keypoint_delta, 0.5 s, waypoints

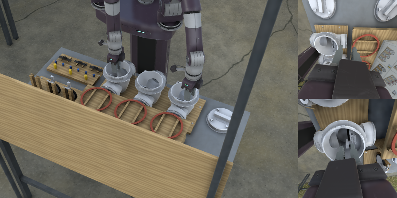R -129 1391 1407, 0 100 0, -40 0 -92, 22. L 219 1277 1132, 0 100 0, -55 0 -83, 30. Base. Camera 1559, 2 76 65, 100 -3 0

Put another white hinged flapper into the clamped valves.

R420437491504500507497500493 L500500500499500500499500500 B500500500
